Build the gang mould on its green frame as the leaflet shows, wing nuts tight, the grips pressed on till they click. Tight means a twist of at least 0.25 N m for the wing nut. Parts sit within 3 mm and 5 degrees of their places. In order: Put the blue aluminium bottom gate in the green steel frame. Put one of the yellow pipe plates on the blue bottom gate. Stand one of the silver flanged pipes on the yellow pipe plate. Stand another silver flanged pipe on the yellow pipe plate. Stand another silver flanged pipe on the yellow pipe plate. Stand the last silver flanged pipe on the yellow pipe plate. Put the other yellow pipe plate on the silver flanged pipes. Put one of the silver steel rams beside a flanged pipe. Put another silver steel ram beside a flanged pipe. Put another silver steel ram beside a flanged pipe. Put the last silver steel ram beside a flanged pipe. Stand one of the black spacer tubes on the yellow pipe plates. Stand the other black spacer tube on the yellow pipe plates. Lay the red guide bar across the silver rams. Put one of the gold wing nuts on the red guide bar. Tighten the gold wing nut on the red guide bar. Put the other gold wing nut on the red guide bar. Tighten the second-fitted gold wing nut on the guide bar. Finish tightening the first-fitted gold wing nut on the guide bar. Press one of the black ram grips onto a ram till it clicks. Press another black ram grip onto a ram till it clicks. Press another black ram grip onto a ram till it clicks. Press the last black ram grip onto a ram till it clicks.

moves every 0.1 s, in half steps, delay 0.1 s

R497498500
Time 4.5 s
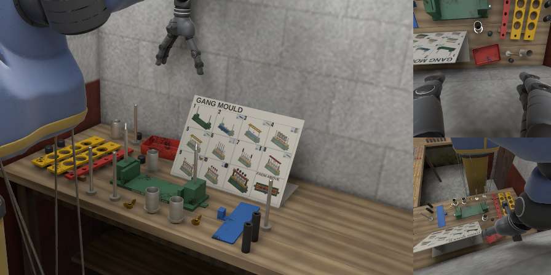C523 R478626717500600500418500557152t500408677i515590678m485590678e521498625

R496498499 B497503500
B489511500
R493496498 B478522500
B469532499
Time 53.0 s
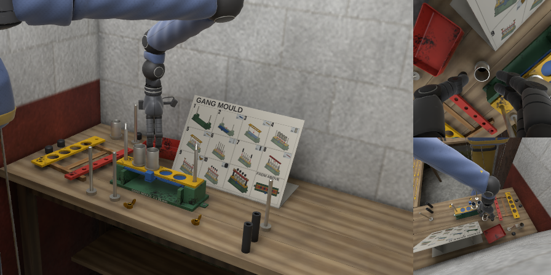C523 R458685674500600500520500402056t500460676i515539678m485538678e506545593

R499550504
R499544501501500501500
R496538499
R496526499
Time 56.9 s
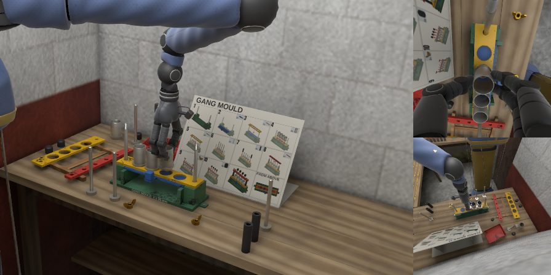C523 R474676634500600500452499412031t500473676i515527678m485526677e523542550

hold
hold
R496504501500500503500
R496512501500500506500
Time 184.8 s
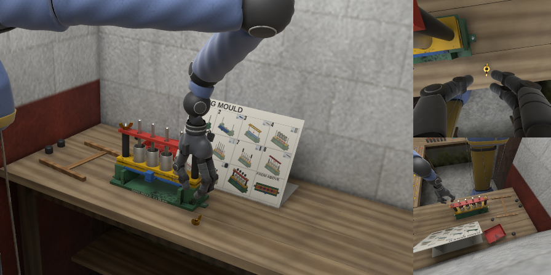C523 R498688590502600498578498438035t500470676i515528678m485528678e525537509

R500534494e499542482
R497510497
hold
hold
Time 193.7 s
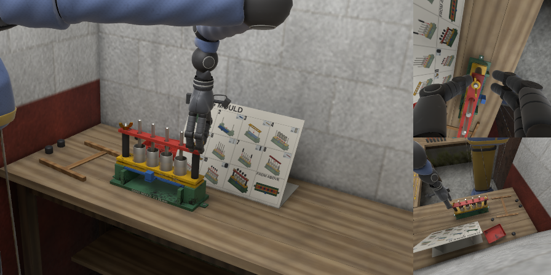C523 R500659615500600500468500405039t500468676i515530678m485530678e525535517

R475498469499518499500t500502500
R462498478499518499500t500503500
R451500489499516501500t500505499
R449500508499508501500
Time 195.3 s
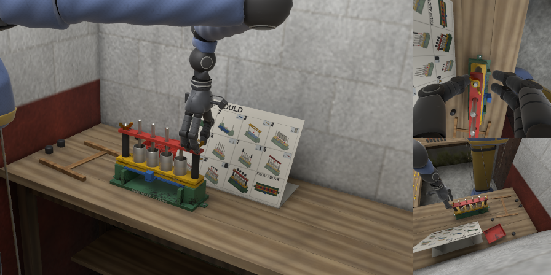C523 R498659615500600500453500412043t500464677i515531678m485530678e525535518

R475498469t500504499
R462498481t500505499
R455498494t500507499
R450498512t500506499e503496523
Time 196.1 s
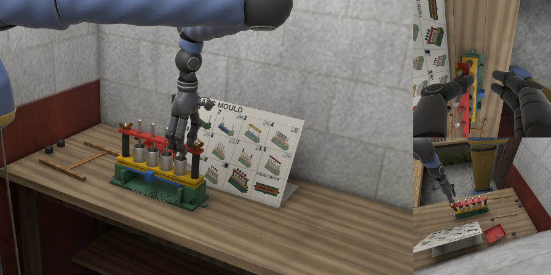C523 R488659612500600500452500412035t500472676i515531678m485530678e525535519

R522498531t500495501
R531498517
R537498503t500494501
R534498486t500495501
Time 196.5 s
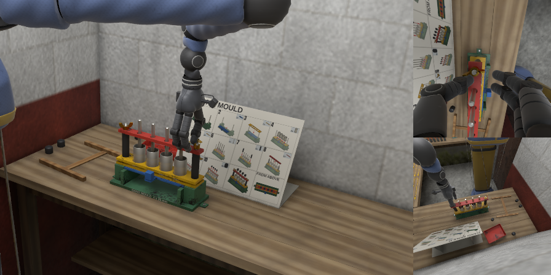C523 R492660618500600500452500412037t500470676i515531678m485530678e525535524

R527496473
R515496463e499500456
R501496460t500501500e499498456
R484498463e499504465
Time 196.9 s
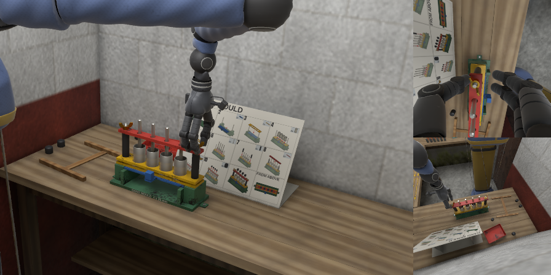C523 R499660614500600500453500412044t500464677i515531678m485530678e525535517

R469498471t500504500e499504482
R459498484t500505499
R452498499t500507499
R452500519t500506499
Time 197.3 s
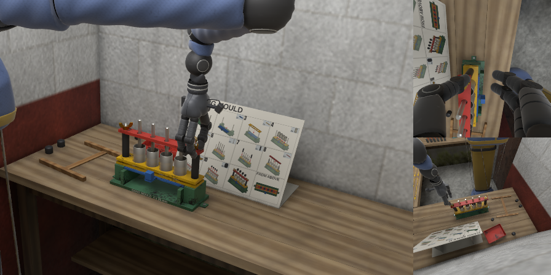C523 R495660608501600500451500413043t500465677i515531678m485530678e525535512

R463498533t500502500
R480498539
R495498541
R512500536t500496501
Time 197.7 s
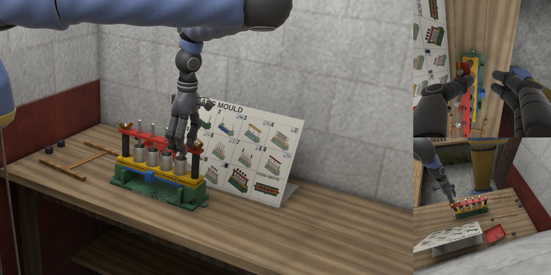C523 R488660613500600500452500412035t500472676i515531678m485530678e525535520

R527500527t500495501
R534498515t500494501e500496500
R537496500
R534496483t500496500
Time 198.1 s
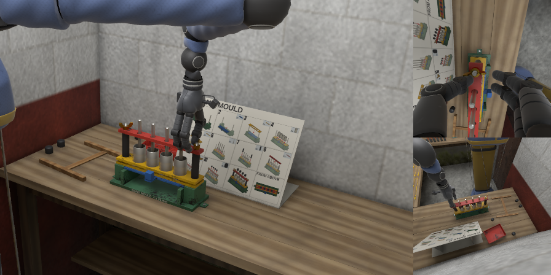C523 R493660618500600500452500412038t500469677i515531678m485530678e525535524

R526498469
R509498461t500499500
R493498459t500501500
R479498464t500503500
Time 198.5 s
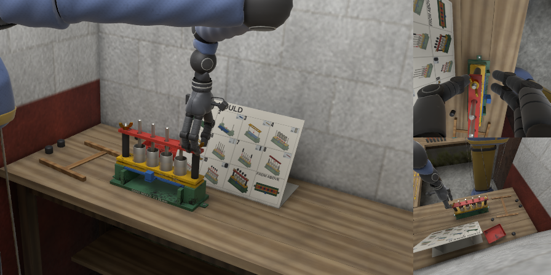C523 R499660614500600500453500412044t500464677i515531678m485530678e525535517

R468498476t500505499
R459498490t500506499
R452498505t500506499e501496518
R453498523t500505499
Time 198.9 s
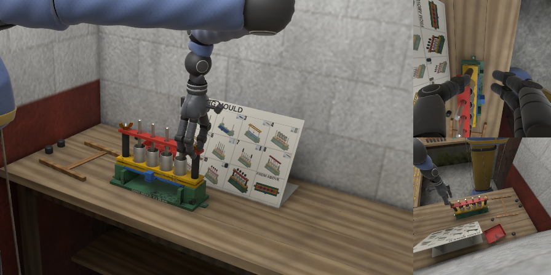C523 R495660608501600500451500413042t500466677i515531678m485530678e525536512

R466498536t500502500
R482498542
R501498541t500497501
R518498533t500495501
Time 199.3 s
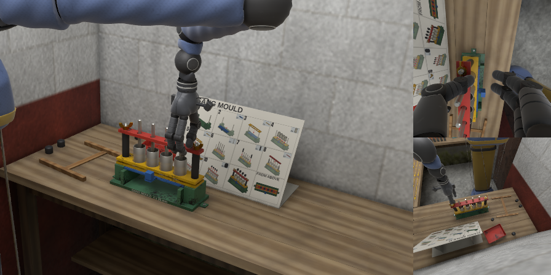C523 R488660613500600500452500412035t500473675i515531678m485530678e525535521

R531498523
R534498509t500494501
R535494496500496500500t500495501
R527474493500472500500t500496501
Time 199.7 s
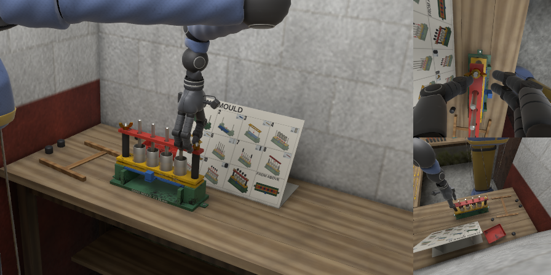C523 R494661619500600500452500412038t500469676i515531678m485530678e525535524

R517456497501444499500e497474486
R501462510501418499500e499474501
R491480520500402500500t500501500e498482521
R490494518499398499500t500502499e500490523
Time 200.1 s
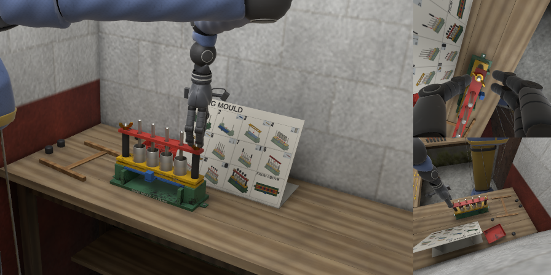C523 R498655618500600500487500401042t500466677i515531678m485530678e525531521

R494498508499400499500e500492511
R496498499500432500500t500502500e500496497
R496498496500472500500
hold
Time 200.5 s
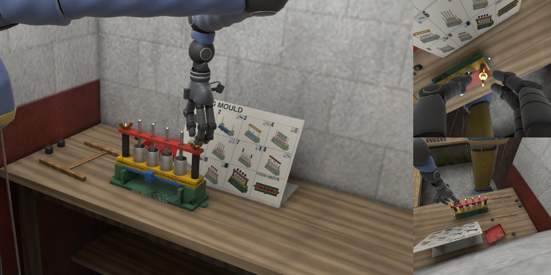C523 R497655621500600500550500413040t500468676i515531678m485530678e525529525

hold
R496510501500502500500t500503500i500498500m500498500
R497522500500504500500t500503499m500499500
R497528500501506499500t500506498i500496499m500497499
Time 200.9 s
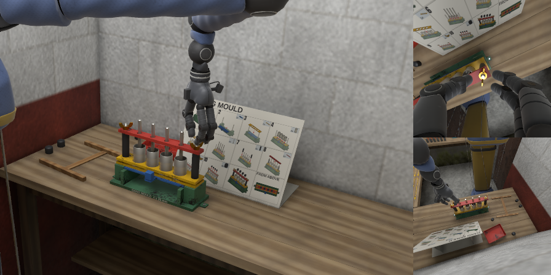C523 R497655621500600500552500415039t500469677i515530678m485530678e525529525

R499524499t500501500i500499500m500500501
R499514499t500503500i500498500m500498500
R497502500t500499501
Rt500502500i500498500
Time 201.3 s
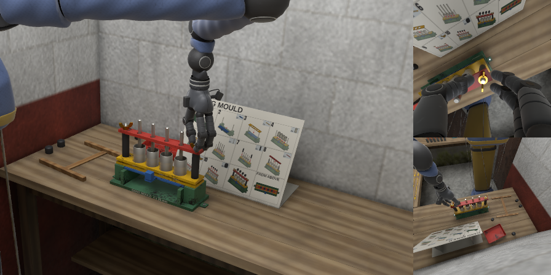C523 R497661621500600500550500413033t500472676i515528678m485529678e525532525

Rt500499500i500499500
Rt500503500i500497500m500497500
Rt500504500i500496500m500496500
Ri500496500m500496500
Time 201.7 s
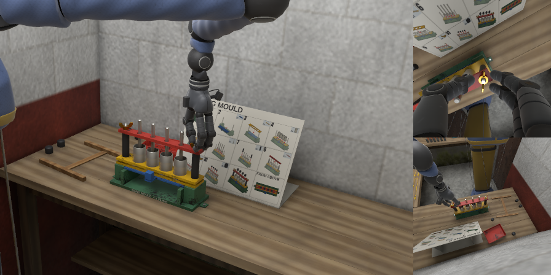C523 R497661621500600500550500413029t500474676i515525678m485526678e525532526

Rt500504500i500496500m500496500
Rt500504500i500496500m500496500
Rt500504500i500496500m500496500
Rt500504500i500496500m500496500
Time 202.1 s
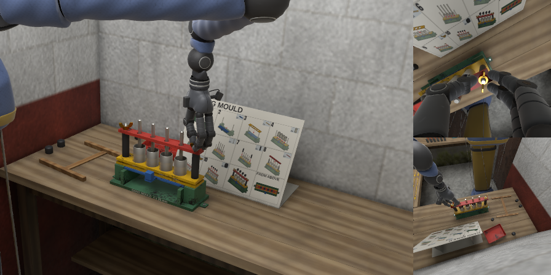C523 R497661621500600500550500413019t500479676i515521678m485521678e525532526

Rt500504500i500496500m500496500
Rt500504500i500496500m500496500
Rt500499500i500496500m500496500
Ri500496500m500496500
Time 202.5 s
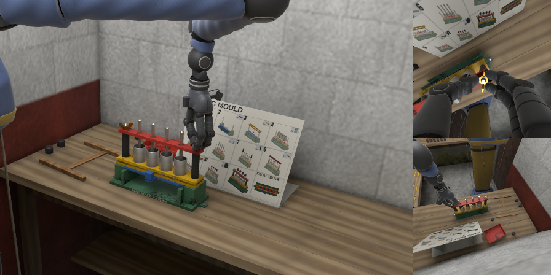C523 R497661621500600500550500413011t500482677i515516678m485517678e525532526

Ri500496500m500496500
Rt500505499i500498499m500498499
Rt500515495i500491496m500491496
Rt500523490i500485493m500485493
Rt500523489i500483492m500484493
R497498497500506500500i500482492m500484493
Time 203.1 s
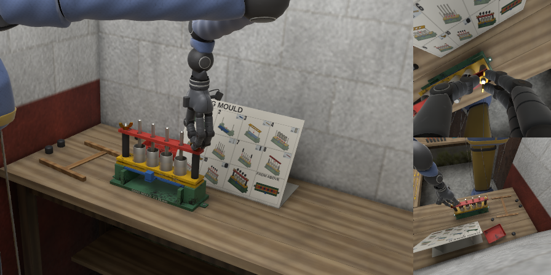C523 R497661621500600500550500413006t500485676i515514677m485514677e525532526

R499498499501534501500
R499498499500564500500e502510493
R497498497500580500500m500483493
R496498499500582500500e500506500
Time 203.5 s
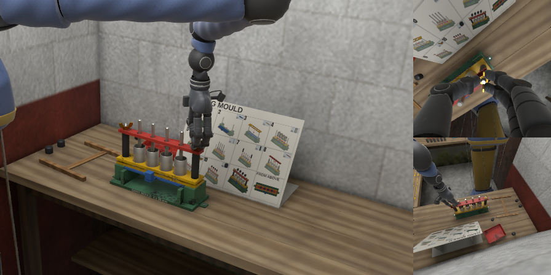C523 R497661621500600501528501404005t500485675i515512677m485513677e525533524

R496498499499582501500
R496498499499582501500
R496498499499582499500
R494498497499582499500
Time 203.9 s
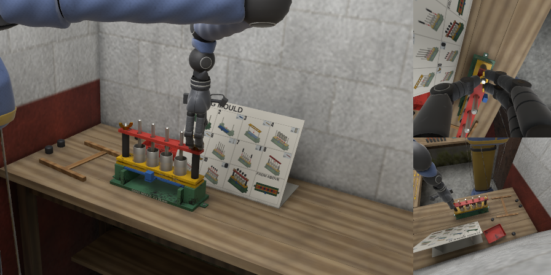C523 R498661621500600501469501405004t500486675i515512677m485513677e525534524

R493498498500582500500e500508500
R494502500499576501500t500515493m500481491
R494502500499548501500
R494502500499520501500
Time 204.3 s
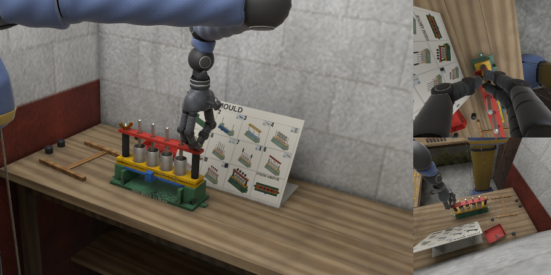C523 R498660620501600500422501437000t500489673i515510677m485514678e525536524

hold
hold
R494502500501536501500
R494500500501566501500
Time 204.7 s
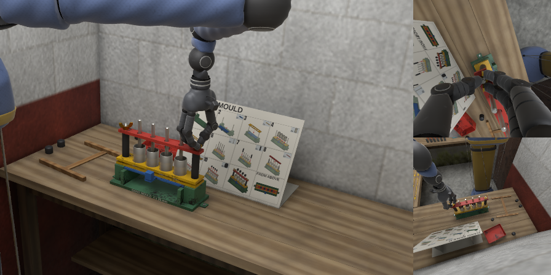C523 R498660620501600500417500444001t500489673i515510677m485514678e525536524

R494500500500552500500
R493502501500522500500
hold
hold
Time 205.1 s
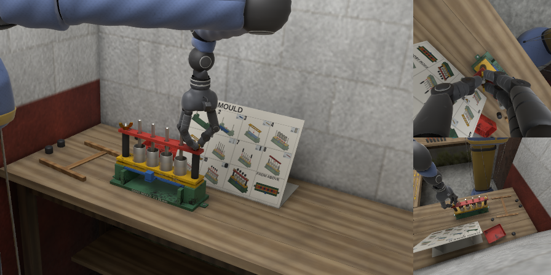C523 R498660620501600500404501474001t500489673i515510676m485514678e525538523

R493500501500482500500t500512495i500489495m500485493e500498500
R493498501500468500500t500504499i500496499m500495498
R493490501500474500500t500499500i500501500m500501500
R493478501501488501500t500498500i500501500m500503501
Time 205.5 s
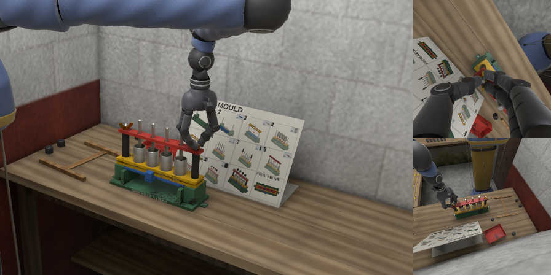C523 R498660620501600500407501464001t500488674i515511677m485513677e525537524

R496466501t500498499i500502499m500505500
R497462500t500497499i500503499m500506500
R496476499t500488501i500513500m500512500
R496490499t500488502i500513501
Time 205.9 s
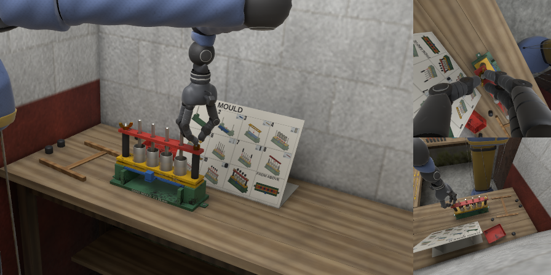C523 R498655621500600501409501459007t500485674i515513677m485517677e525535522

Rt500490502i500511501
Rt500494502i500506501
R497498500500494500500t500498501i500502501m500501500e499498504
R496498499499460499500e500494503
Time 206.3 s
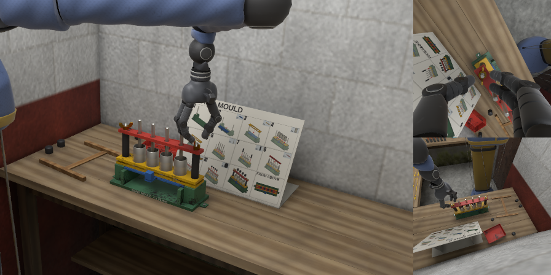C523 R497654621500600500409500459031t500473676i515526677m485527678e525535522

R496496499499424499500m500499500
R496496499500406500500e500494497
R499494501500404500500
R497496500500402500500
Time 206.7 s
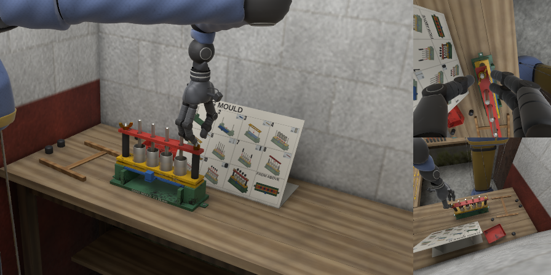C523 R497654620500600500436500423032t500472676i515527678m485527678e525533523

R496498499500402500500e499492501
R497496500501402499500
R497496500501402499500
R496496499500402500500e499492501
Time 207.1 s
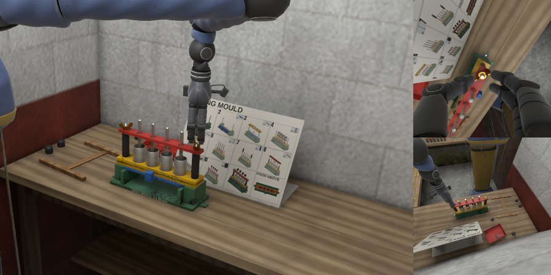C523 R498654620500600500501500400031t500472676i515527678m485526678e525531523

R496496499500404500500
R496496501500402500500
R496496499500402500500e500492497
R497496500501402499500
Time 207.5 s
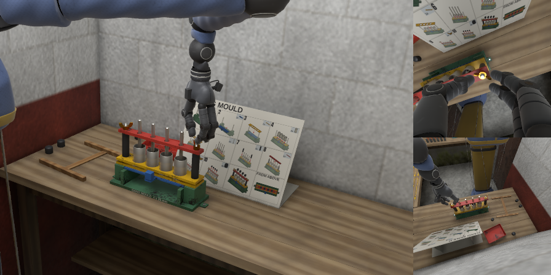C523 R497654620500600500566500425031t500472676i515527678m485526678e525529523

R497496500501404499500
R496498499499404499500e500490503
R496500499499410499500
R497512500500440500500
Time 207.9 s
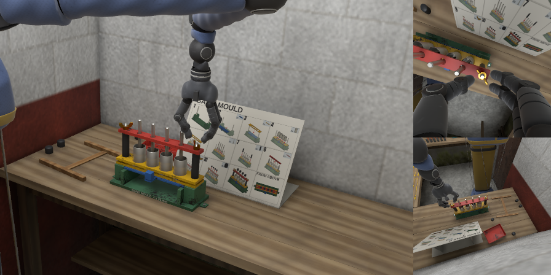C523 R497654620500600500599500486031t500472676i515527678m485526678e525527524

R499526499
R499534499
R497530500
R496516499
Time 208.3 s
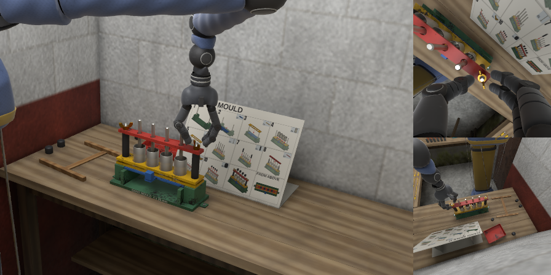C523 R497659620499600500599501512031t500472676i515527678m485526678e525528525

hold
hold
R497496500
Rt500504500i500495500m500497500
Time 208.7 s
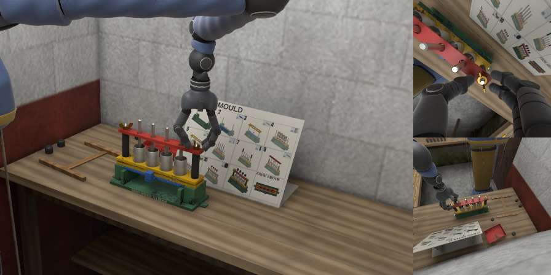C523 R497661620499600500599501512031t500472676i515527678m485526678e525529526

Rm500496500
Rt500504500i500495500m500496500
Rt500504500i500495500m500496500
Rt500504500i500495500m500496500
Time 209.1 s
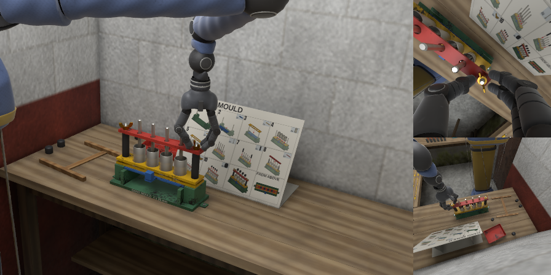C523 R497661620499600500599501512024t500476676i515522678m485523678e525529526

Rt500504500i500495500m500496500
Rt500504500i500494499m500496500
Rt500504500i500495499m500496500
Rt500499500i500495500m500496500
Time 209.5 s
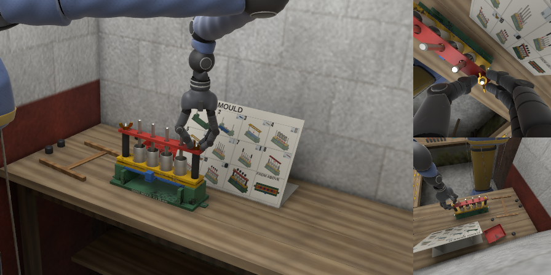C523 R497661620499600500599501512015t500480676i515517678m485519678e525529526

Ri500496500m500496500
Ri500496501m500501500
Ri500495500
Ri500495500
Rt500504499i500497498m500496499
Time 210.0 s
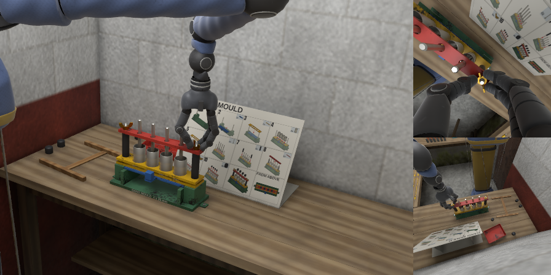C523 R497661620499600500599501512012t500479677i515510679m485518678e525529526

Rt500510496i500493496m500491497
Rt500511496i500492496m500490497
R496496499500504500500t500511496i500492496m500491497
R496496499500526500500t500512495i500491496m500489496
R496498499500550500500t500514494i500490495m500487495e500504500
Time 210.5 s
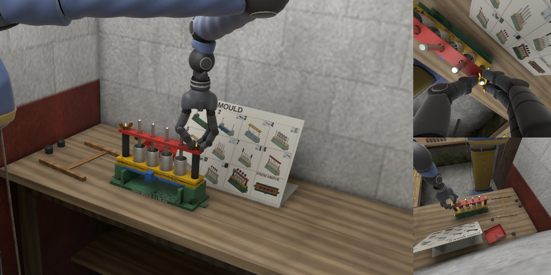C523 R497661620499600500599501511008t500482676i515509677m485516678e525529526

R499498499500564500500t500516493i500490495m500484493
R496498499500562500500t500518492i500490495m500482492
R497498497500540500500t500520491i500491496m500480491
Rt500519491m500479491
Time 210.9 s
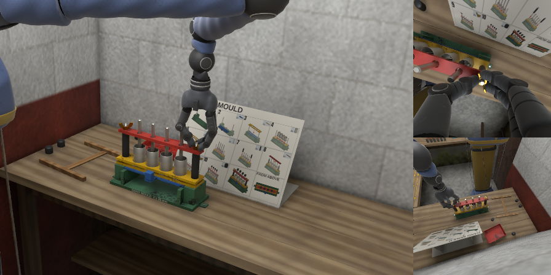C523 R497661621500600501596501472004t500483675i515505675m485516678e525530525

R497500497499504499500t500518492m500478491
Rt500513495i500490496m500477490
hold
R497502497500506500500m500476489
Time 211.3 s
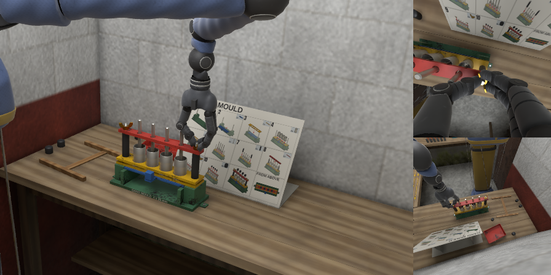C523 R497661621500600501594500466000t500488673i515505675m485517678e525531525

R496502496500528500500
R496502496499552499500
R496502499497564500500e500508508
R496502499497562500500i500492496m500475488
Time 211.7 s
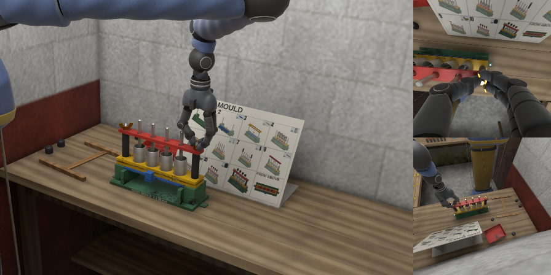C523 R498660621500600501586501449001t500487673i515504676m485517678e525532524

R494502497500542500500
R494502497
hold
Ri500493497m500473487
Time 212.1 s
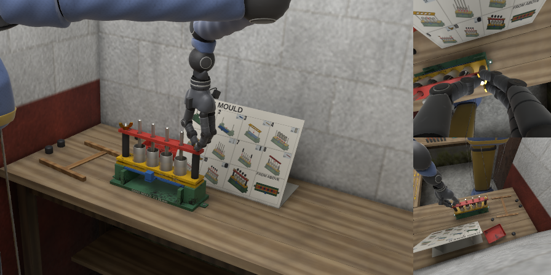C523 R498660621500600501568501427001t500487673i515503675m485518679e525532524

R493502498497508500500
R494502500497536500500
R494502500499562501500
R493502498500550500500
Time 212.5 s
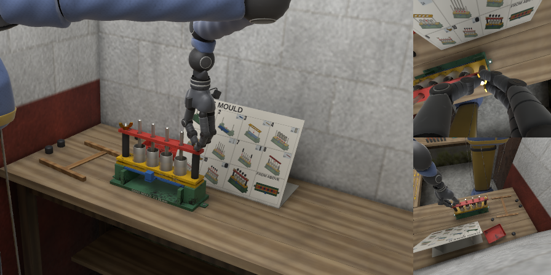C523 R498660621500600501561500421001t500487673i515503676m485518679e525533525

R493502498i500495498m500472486
Rm500474487e500498506
hold
Rm500472486
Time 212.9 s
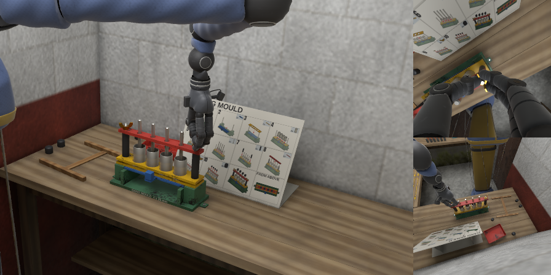C523 R498660621501600501544501410001t500487674i515503676m485518679e525533524

R494502500499498501500t500510496i500496499m500477490
R493502498499470501500t500503499i500499500m500492498
R493498498499444501500t500499500i500501500m500501500
R493474498499454499500t500498500i500502500m500503500
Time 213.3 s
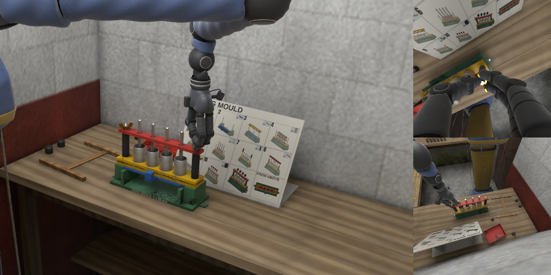C523 R498660621500600501552501415001t500487674i515504676m485518679e525533524

R492448500499480499500t500497500i500501499m500506500
R484434504500498500500t500496500i500502499m500506500e497470494
R474440511499504501500t500487502i500519501m500510500e499474504
R454450525499510501500t500489502m500506500e497478531
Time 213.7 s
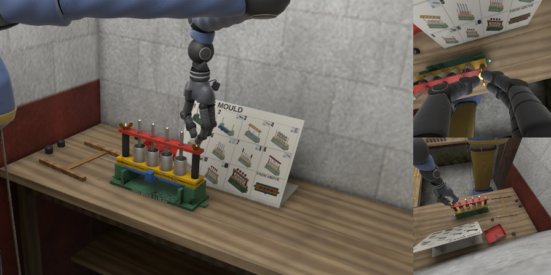C523 R497652621501600501568500427008t500483674i515507676m485522679e525529523

R433458537499516501500i500516502e497482551
R412468550500522500500t500496501i500508500e490474579
R396478557500526500500i500504501e485458599
R387488559500526500500i500502500e480464609
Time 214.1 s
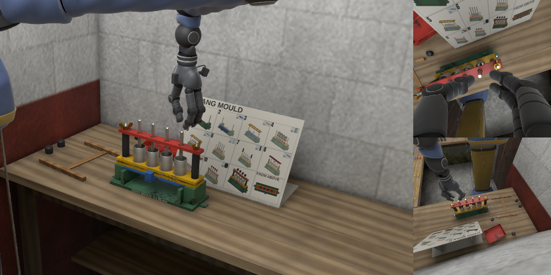C523 R484644628500600501560500420031t500473676i515525678m485527679e524523534

R387494559499526501500e480488606
R386502558499526501500e477506609
R390508557501526501500e470514610
R390518557501526501500e469514606
